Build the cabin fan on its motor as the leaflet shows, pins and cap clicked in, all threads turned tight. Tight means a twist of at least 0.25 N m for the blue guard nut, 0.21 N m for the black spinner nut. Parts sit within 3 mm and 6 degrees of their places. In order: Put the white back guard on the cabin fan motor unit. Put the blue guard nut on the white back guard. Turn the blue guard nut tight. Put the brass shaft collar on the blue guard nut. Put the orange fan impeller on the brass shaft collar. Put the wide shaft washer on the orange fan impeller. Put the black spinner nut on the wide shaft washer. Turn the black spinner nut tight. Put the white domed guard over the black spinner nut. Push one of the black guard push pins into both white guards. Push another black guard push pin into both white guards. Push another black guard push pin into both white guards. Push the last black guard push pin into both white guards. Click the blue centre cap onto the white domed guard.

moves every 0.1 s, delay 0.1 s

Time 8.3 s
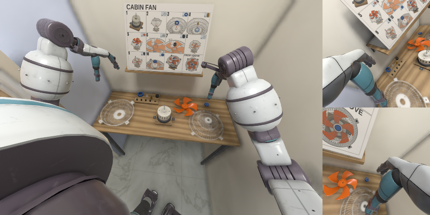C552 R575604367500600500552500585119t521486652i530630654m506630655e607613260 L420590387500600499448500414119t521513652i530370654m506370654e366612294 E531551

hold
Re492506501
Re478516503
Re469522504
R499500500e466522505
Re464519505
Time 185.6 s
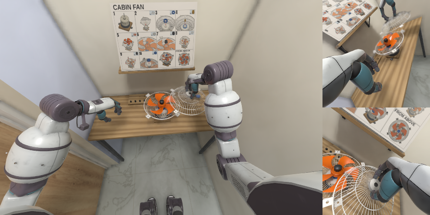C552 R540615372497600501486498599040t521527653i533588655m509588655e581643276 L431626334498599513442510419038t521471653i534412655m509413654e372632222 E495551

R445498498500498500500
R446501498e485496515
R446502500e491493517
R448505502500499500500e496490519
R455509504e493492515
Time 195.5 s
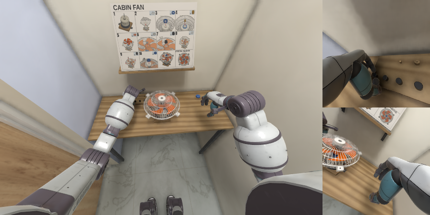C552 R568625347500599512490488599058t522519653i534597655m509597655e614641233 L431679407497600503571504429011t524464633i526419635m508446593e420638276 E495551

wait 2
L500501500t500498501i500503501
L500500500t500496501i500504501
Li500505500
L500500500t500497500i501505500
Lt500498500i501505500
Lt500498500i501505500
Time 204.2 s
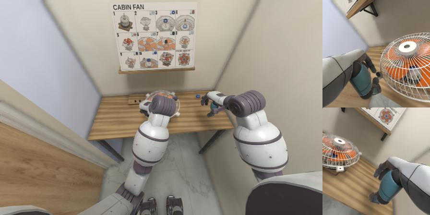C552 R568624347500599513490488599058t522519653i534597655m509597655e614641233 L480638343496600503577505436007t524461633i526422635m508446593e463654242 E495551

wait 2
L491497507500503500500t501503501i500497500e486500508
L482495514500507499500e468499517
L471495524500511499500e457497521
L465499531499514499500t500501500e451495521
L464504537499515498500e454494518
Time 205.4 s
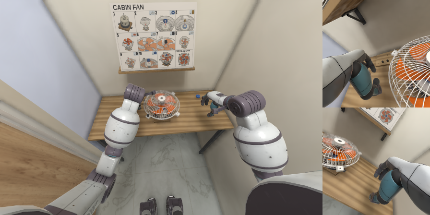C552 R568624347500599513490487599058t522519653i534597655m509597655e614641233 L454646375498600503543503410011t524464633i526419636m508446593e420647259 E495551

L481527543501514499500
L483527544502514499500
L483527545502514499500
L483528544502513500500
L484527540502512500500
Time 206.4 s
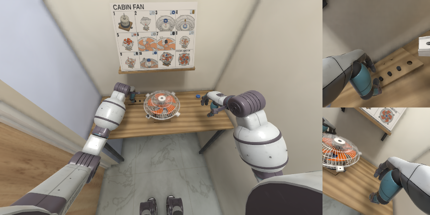C552 R568625347500599512490488599058t522519653i534597655m509597655e614641233 L440672408500600504509504400011t524464633i526419636m508446593e410638271 E495551

hold
hold
hold
hold
hold
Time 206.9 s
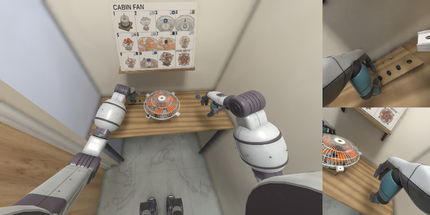C552 R568625347500599512490488599058t522519653i534597655m509597655e614641233 L440672408500600505509505400011t524464633i526419636m508446593e410638271 E495551

L501507500500501500500
L503514500
L502516500
L501513501501500500500
L500510500
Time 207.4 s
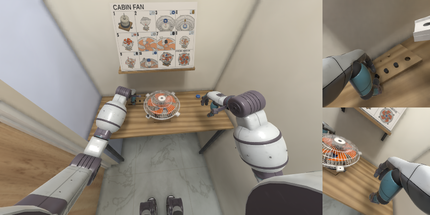C552 R568625347500599512490488599058t522519653i534597655m509597655e614641233 L441678408500600505508505400011t524464633i526419636m508446593e412639270 E495551

L501508500
hold
L500503500
hold
hold
hold
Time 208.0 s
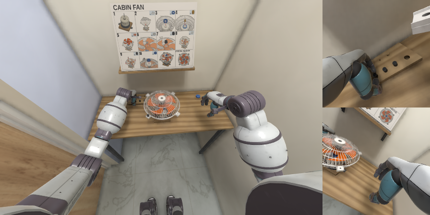C552 R568625347500599512490488599058t522519653i534597655m509597655e614641233 L441679408500600505508505400011t524464633i526419635m508446593e412639270 E495551

Lt500500501i499500500
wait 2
L500501501t500497501i500504500
L500500501499500501500t500496501i500505500
Li501505500
L500500501500500500500i501505500
Lt500498500i501505500
Lt500498500i500505500
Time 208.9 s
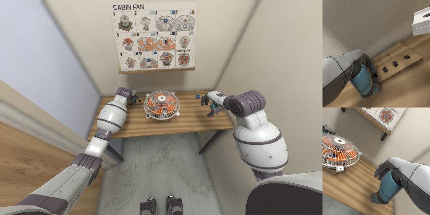C552 R568624347500599512490488599058t522519653i534597655m509597655e614641233 L441679408500600504508504400004t524460634i527426636m508446593e412639270 E495551

Lt500501500i500501500
Lt501497498i501504498m500500499
Lt501492495i502508495m500500496
Lt501488494i502511494
L500497499m500500496
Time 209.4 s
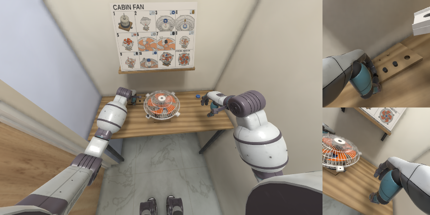C552 R568624347500599512490488599058t522519653i534597655m509597655e614641233 L441679408499600504508504400001t524458632i528429634m509446590e412639270 E495551

L500494499t501489496i501511495m500500496
L500492500i502511495m500500496
L500490500m500500496
L500489499m500500496
L500489499
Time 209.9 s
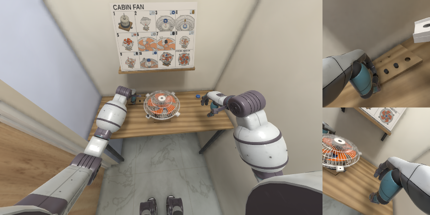C552 R568624347500599513490488599058t522519653i534597655m509597655e614641233 L441675408499600504508504400000t524458632i528429635m509446584e411638271 E495551

L500493500m500500496
hold
hold
L500500500m500498498
L501498499e496499500
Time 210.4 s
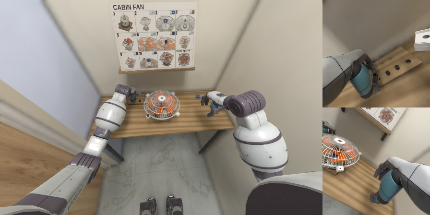C552 R568625347500599512490488599058t522519653i534597655m509597655e614641233 L441673408499600504508504400001t524458632i528429635m509445579e411638271 E495551

L504492495500499500500
L508483489500497500500
L513472483500495500500
L517465478500494500500
L520460476500494500500
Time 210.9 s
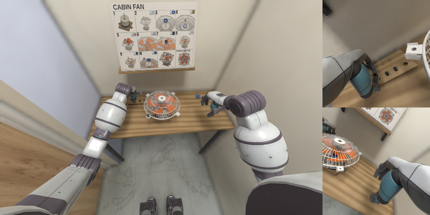C552 R568624347500599512490488599058t522519653i534597655m509597655e614641233 L446661401500600505515505401001t524458632i528429635m509444578e412640269 E495551

L521459475500493500500
L523460474500492500500
L526462474500492500500
L530463475500493500500e516500508
L534465476500492500500e505493515
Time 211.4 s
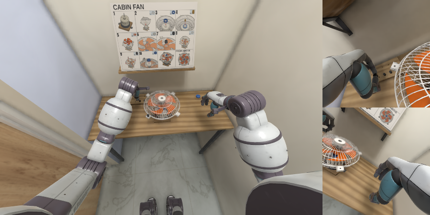C552 R568624347500599512490488599058t522519653i534597655m509597655e614641233 L458642389500600507527507404001t524458632i528429635m509444578e420642269 E495551

L538468478500492500500e506491519
L541473481501492500500e508489523
L546477485502491500500e519491524
L548480489502491500500e533494522
L552485494502492500500e543495519
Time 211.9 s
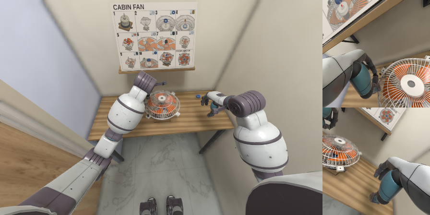C552 R568624347500599512490488599058t522519653i534597655m509597655e614641233 L479627378499599511542510410001t524458632i528429635m509444578e428638279 E495551

L553489499502492500500e546494517
L554496503502491500500e547493515
L553501508503491500500e544491515
L551507513502491500500e531483523
L547512519502490499500e520474532
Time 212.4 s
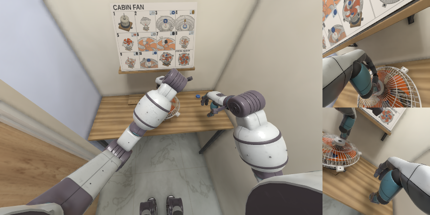C552 R568625347500599512490488599058t522519653i534597655m509597655e614641233 L508624380497599515556514418001t524458632i528429635m509444578e450633289 E495551

L539519526500488499500e516468536
L530524530496488499500e516466535
L516524531493488498500e513467531
L504521528492489497500e508470526
L498518519493493498500e501478518
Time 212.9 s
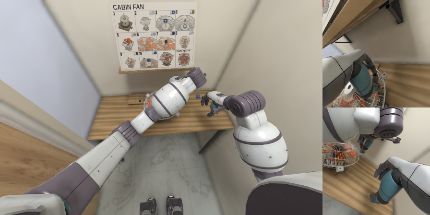C552 R568624347500599512490488599058t522519653i534597655m509597655e614641233 L523635394494599508573510432001t524458632i528429635m509444578e458615306 E495551

L497515510496497498500e496486511
L498509504t503489496i502511494e494495505
L499502501500500499500
hold
hold
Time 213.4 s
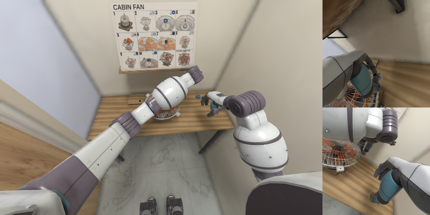C552 R568624347500599512490488599058t522519653i534597655m509597655e614641233 L523640398496600503577505436001t525458633i528429635m509444578e458612309 E495551

hold
hold
hold
L497502502500499501500e498496503
L495505504500499502500e496493505
L496504504
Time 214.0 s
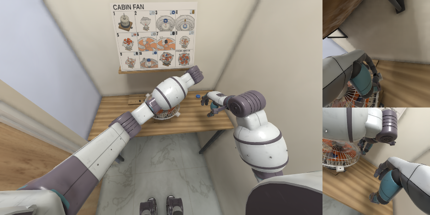C552 R568624347500599513490488599058t522519653i534597655m509597655e614641233 L522641399495600503577506436001t525458633i528429635m509444578e456610311 E495551

L498501501499500500500
hold
L500499500
hold
hold
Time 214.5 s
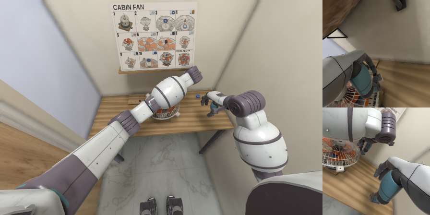C552 R568625347500599512490488599058t522519653i534597655m509597655e614641233 L521642399494600502577506436001t525458633i528429635m509444578e456610311 E495551

hold
L503500499501500499500e498499502
L505500497e496498503
L503502498501501499500e495497503
L501504500e494496503
L500506500e495495503
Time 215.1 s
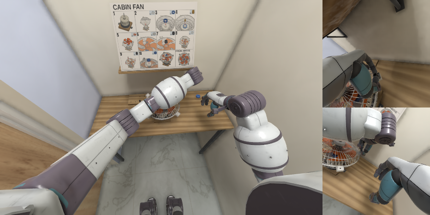C552 R568624347500599513490487599058t522519653i534597655m509597655e614641233 L523642399496600504576506436001t525458633i528429635m509444578e454609312 E495551

L500507499e496496503
L500505500499500500500
L500505500
hold
hold
hold
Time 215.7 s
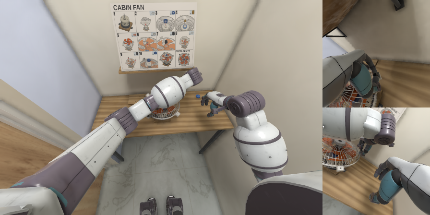C552 R568625347500599512490488599058t522519653i534597655m509597655e614641233 L523643399496600504577506436001t525458632i528429635m509444578e453607313 E495551

hold
hold
L500503500t501495498i500506497e498498502
L500501500t501500500i500501500e497495504
Lt500501500i500499500e498496503
